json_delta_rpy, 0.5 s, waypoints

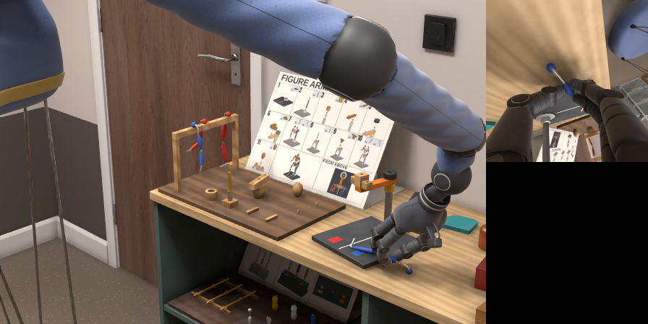R 638 -629 34, 14 50 -86, -78 59 22, 10, tips 0 -16 176, 15 13 178, -15 21 178. Base. Camera -769 -1289 825, 75 56 -35, 60 -80 -1

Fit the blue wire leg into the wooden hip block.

{"arm": {"position": {"x": 0.1, "y": 0.0, "z": 0.1}, "grip": 0.10, "thumb": {"thumb_x": 0.0, "thumb_y": -2.9, "thumb_z": -0.2}, "index": {"index_x": 0.0, "index_y": 3.7, "index_z": -0.5}, "middle": {"middle_x": 0.0, "middle_y": 3.0, "middle_z": 0.0}}}
